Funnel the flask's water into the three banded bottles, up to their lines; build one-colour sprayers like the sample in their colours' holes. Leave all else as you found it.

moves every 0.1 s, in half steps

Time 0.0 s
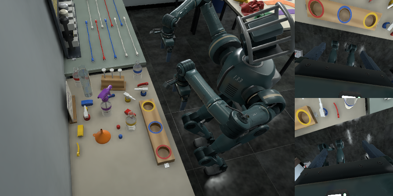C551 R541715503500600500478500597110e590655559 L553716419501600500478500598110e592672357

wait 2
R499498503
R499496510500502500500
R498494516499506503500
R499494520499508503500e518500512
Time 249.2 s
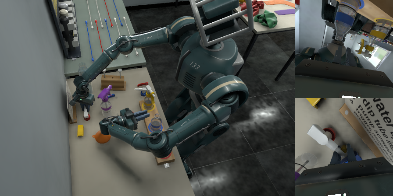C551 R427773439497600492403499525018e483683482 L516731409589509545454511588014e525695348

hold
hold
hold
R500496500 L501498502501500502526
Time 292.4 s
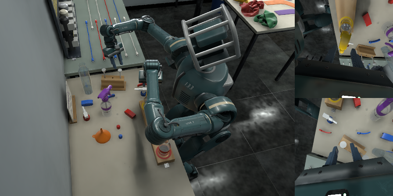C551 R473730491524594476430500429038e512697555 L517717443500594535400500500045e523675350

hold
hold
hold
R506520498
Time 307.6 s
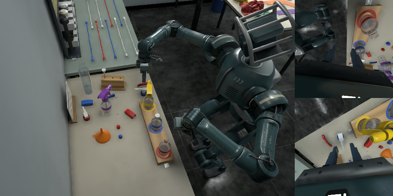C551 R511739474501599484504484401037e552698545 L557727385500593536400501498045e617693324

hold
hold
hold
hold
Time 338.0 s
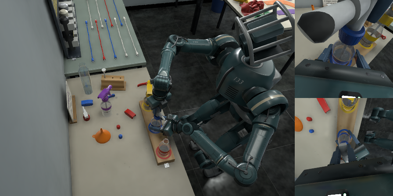C551 R528729409499600502577500564020e547680481 L524755409424548543549500587066e614723329

R498504497497464499500
hold
R501506497
hold
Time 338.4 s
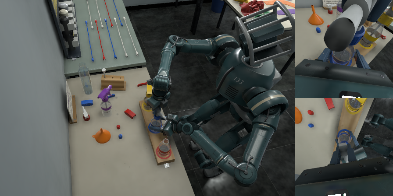C551 R528729409499600501571500570020e546680481 L524755410424548543549500587066e614723329

hold
hold
L500500500500500500485
hold
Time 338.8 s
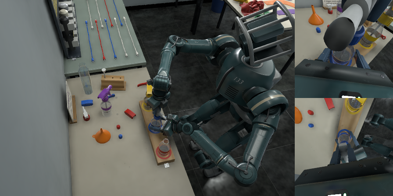C551 R528729409499600501571500570020e546680481 L524755410424548543549500587066e614723329

hold
hold
hold
hold
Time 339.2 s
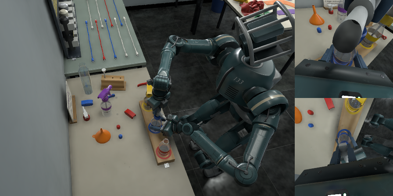C551 R528729409499600501571500571020e546680481 L524755409424549542549500587056e614722329

L502500506500502500494
hold
R501506497498508501500
R502506499498534501500
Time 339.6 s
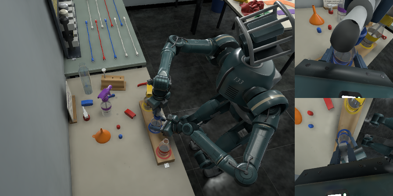C551 R528729409499600501574500567020e546680481 L524755409424549543549500587056e614722329

R503508498498564501500
R504508499498590501500
R506508498497602502500
R505508497497608502500
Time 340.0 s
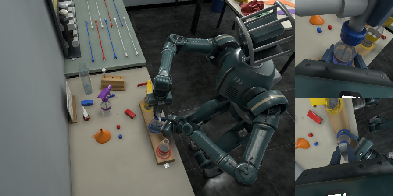C551 R529729409499600502600501509020e547679481 L524755409424548543549500587056e614722329

R505508497498610501500
R504506495498608501500e504486499
R504506495498608501500
R503506493498608501500
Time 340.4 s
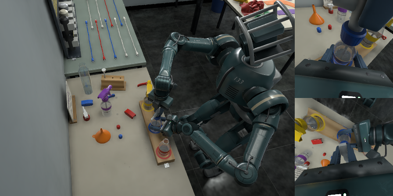C551 R530730409500600501577501436020e547676481 L524755409424549543549499587056e614722329

R503506493498608501500 L503500505
R501506494498610501500
R500506493498610501500
R498504494498608501500 L503500505
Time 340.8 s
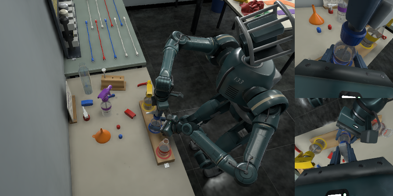C551 R531730408500600501519501402020e548674480 L524755409424549543549500587056e614722329

R497504492499608498500e509486492
R496504493499610498500
R496504493498610501500
R497504495498608501500
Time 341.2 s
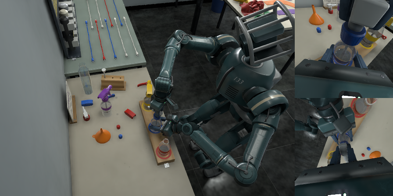C551 R530730406500600500436501423020e550671479 L524755409424549543549500587056e614722329

R495504496497606499500
R495502496497604499500
R495502496497592499500
R496502498497566499500
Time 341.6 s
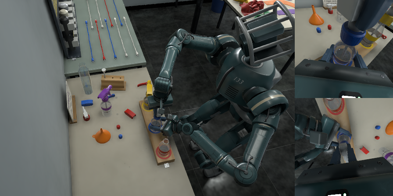C551 R529730406500600500403500476020e552668478 L524755409424549543549501587056e614722329

R498502497497540499500
R499502498497518499500
R501502497
R501502497497500499500
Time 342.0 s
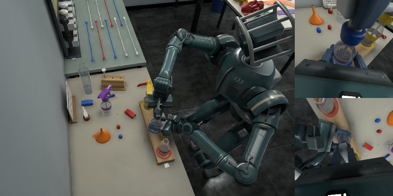C551 R529730406500600500400500494020e552668477 L524755409424549543549501587056e614722329

hold
hold
hold
L499500503502500499510
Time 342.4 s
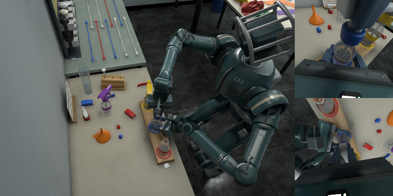C551 R529730406500600500400500494020e552668477 L524755409424549543549501587056e614722329

hold
hold
L500500500
hold
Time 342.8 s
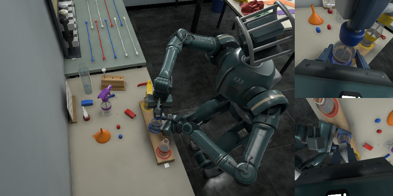C551 R529730406500600500400500494020e552668477 L524755410424549543549500587066e614722329

R499500498
R499496498
R502494499497482499500
R503492501497456499500
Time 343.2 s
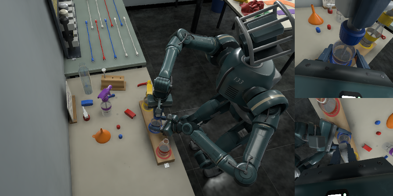C551 R529730406500600500401500489020e552668477 L524755410424549543549500587066e614722329

R506494501499430498500
R506498501500412500500
R504500502500404500500
R503500505500402500500
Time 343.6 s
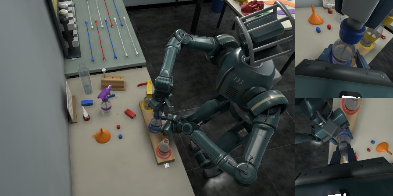C551 R530729406501600500430500428020e551670478 L524755410424549543549500587066e614722329

R503500505500400500500
R503500505500400500500
R501498504502400499500
R499500506500400500500
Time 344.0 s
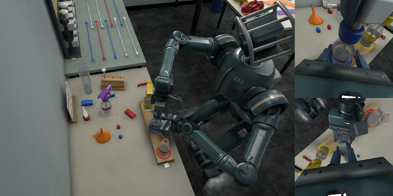C551 R530729407501600500488501401020e549673480 L524755410424549543549500587066e614722329

R499500506500402500500
R499500506500406500500
R499502503501430502500
R499504503501464502500
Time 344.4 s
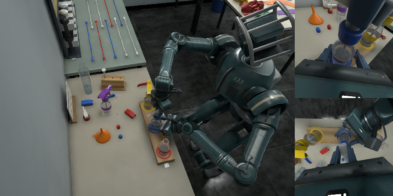C551 R530730408500600501553501415020e548676481 L524755410424549543549500587066e614722329

R500504500498488501500
hold
hold
R499502498500500500500
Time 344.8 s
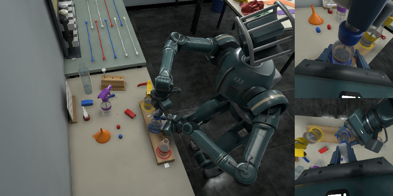C551 R530730408500600501555500416020e548676481 L524755410424549543549500587066e614722329

L500500500500500500486
hold
L501500502
hold
